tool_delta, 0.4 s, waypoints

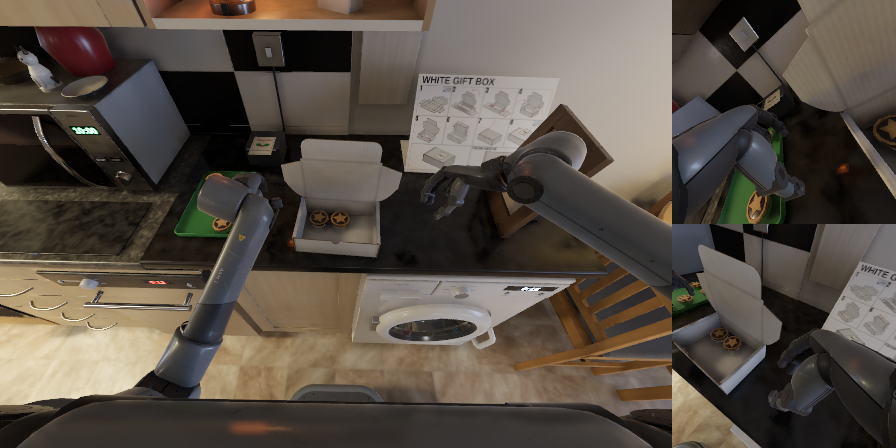R 224 425 381, -39 91 -17, -18 11 98, 36, tips 17 21 124, 26 73 124, 6 73 125, -13 41 66. L -203 492 453, -2 98 21, 13 21 -97, 47, tips 17 -3 124, 27 -89 125, 6 -44 74, -13 -40 67. Base. Head 1 52. Camera 589, 0 79 61, 100 0 0

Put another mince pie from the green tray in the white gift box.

R500500500500500500499t499501499i500499500m500500500r500500500 L431455525494518451501t500500500i500500500m500500500r500500500 B500500500
